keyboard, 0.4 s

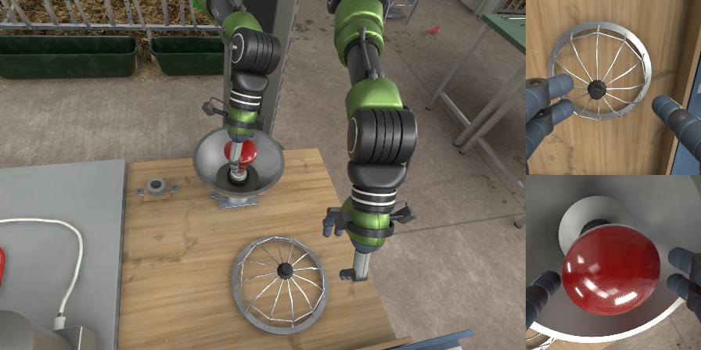R 14 541 484, 4 98 18, 21 -18 96, 87, tips 0 -53 145, 12 52 147, -12 52 146. L 200 503 224, -1 100 0, 12 0 -99, 63, tips 0 41 145, 12 -40 147, -12 -40 147. Base. Camera 715, 10 79 60, 99 -12 0

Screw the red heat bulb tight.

R> d1 q14
